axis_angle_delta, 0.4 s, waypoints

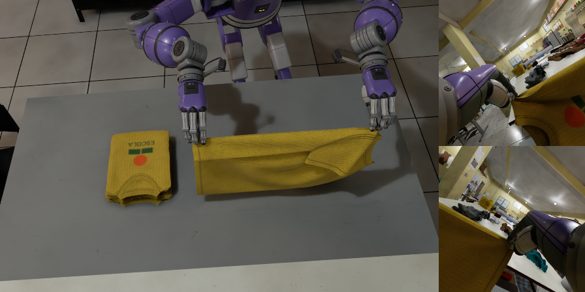R 720 -387 338, 60 -13 -79, 77 -17 62, 0, tips 15 46 121, 21 59 126, 3 56 125, -12 50 122. L 811 23 338, 61 -14 -78, -77 17 -62, 0, tips 14 -51 120, 21 -54 125, 3 -53 124, -12 -49 122. Base. Camera 1371 -465 1237, -56 10 -82, 26 96 -6

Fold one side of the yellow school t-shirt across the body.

right position: 3.0 -0.3 3.5; rotation: -0.23 -0.97 0.00 9.4; thumb: 0.6 3.2 -2.0; index: -0.1 -2.8 -1.4; middle: 0.2 -1.2 -0.6; ring: 0.0 0.1 0.0
left position: 3.2 0.2 3.5; rotation: -0.19 -0.98 0.00 9.1; gripper: 0.1; thumb: 0.7 -2.7 -1.8; index: -0.2 2.2 -1.2; middle: 0.2 1.1 -0.6; ring: 0.0 0.0 0.0
